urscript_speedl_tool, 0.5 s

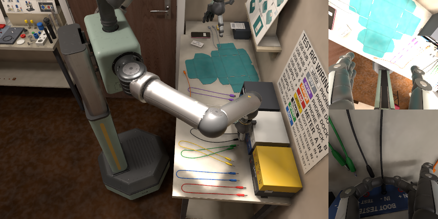R 362 1051 659, 6 99 12, 3 -13 99, 0, tips 0 -10 129, 23 92 138, 0 7 131, -23 91 138. L 251 729 1135, 0 100 0, 36 0 -93, 126, tips 0 76 145, 23 -74 147, 0 -74 147, -23 -74 147. Base. Camera 1891, -2 79 62, 100 2 0

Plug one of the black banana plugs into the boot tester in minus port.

speedl(in_tool([-0.011, -0.001, -0.001, 0.00, 0.00, 0.00]), a=5) # right
rq_move(255) # right
set_thumb([0.000, 0.007, -0.004]) # right
set_index([0.000, -0.009, 0.006]) # right
set_middle([0.000, -0.007, -0.006]) # right
set_ring([0.000, -0.015, 0.009]) # right
speedl(in_tool([0.000, 0.000, 0.000, 0.00, 0.00, 0.00]), a=5) # left
rq_move(0) # left
set_thumb([0.000, 0.000, 0.000]) # left
set_index([0.000, 0.000, 0.000]) # left
set_middle([0.000, 0.000, 0.000]) # left
set_ring([0.000, 0.000, 0.000]) # left
set_base([-0.001, 0.000, -0.001])
